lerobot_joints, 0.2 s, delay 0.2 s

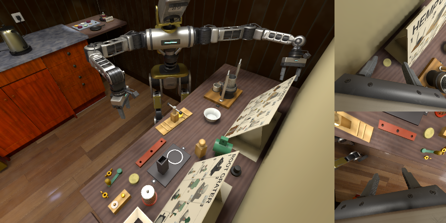R joints 101 44 -96 78 -83 93 -41, 523 -272 247, 0 0 -100, 97 -26 0, 63. L joints 99 96 -95 57 -69 77 -58, 338 694 221, 45 -13 -88, -27 -96 0, 68. Torso joints 443. Base. Camera 1130 -94 846, -69 4 -72, 9 100 -4
{"right_j1.pos": 100.7, "right_j2.pos": 44.2, "right_j3.pos": -95.9, "right_j4.pos": 78.2, "right_j5.pos": -82.7, "right_j6.pos": 93.1, "right_j7.pos": -41.3, "right_grip.pos": 57, "left_j1.pos": 98.9, "left_j2.pos": 96.5, "left_j3.pos": -94.9, "left_j4.pos": 56.5, "left_j5.pos": -69.5, "left_j6.pos": 77.1, "left_j7.pos": -57.7, "left_grip.pos": 62, "t1.pos": 443.2, "forward.pos": 0.0, "left.pos": 0.0, "turn_left.pos": 0.0}

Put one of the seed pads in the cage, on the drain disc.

{"right_j1.pos": 100.7, "right_j2.pos": 44.2, "right_j3.pos": -96.0, "right_j4.pos": 78.2, "right_j5.pos": -82.7, "right_j6.pos": 93.1, "right_j7.pos": -41.3, "right_grip.pos": 57, "left_j1.pos": 86.8, "left_j2.pos": 91.9, "left_j3.pos": -113.0, "left_j4.pos": 52.0, "left_j5.pos": -44.9, "left_j6.pos": 57.6, "left_j7.pos": -71.3, "left_grip.pos": 62, "t1.pos": 443.2, "forward.pos": 0.0, "left.pos": 0.1, "turn_left.pos": 0.0}
